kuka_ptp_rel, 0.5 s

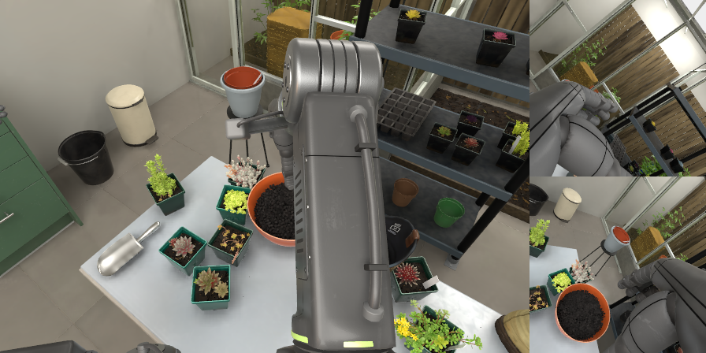R joints 36 146 -11 92 147 -81 -8, 287 -431 1341, 1 1 -100, 100 0 1, 81, tips 13 -10 103, 18 89 104, 3 90 105, -11 90 102, -24 88 86. L joints 58 27 -12 112 74 -64 97, 517 76 1294, -3 -100 8, -99 4 12, 81, tips 13 10 103, 18 -89 104, 3 -89 105, -11 -90 102, -24 -88 86. Torso joints 682. Camera -46 -358 1672, 66 -10 -74, -15 -99 -1

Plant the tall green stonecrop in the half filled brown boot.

R: PTP_REL {A1 0.87, A2 -16.77, A3 -2.12, A4 -3.83, A5 -9.25, A6 4.32, A7 3.94}
L: PTP_REL {A1 -0.08, A2 0.02, A3 0.03, A4 0.00, A5 0.03, A6 0.03, A7 -0.06}
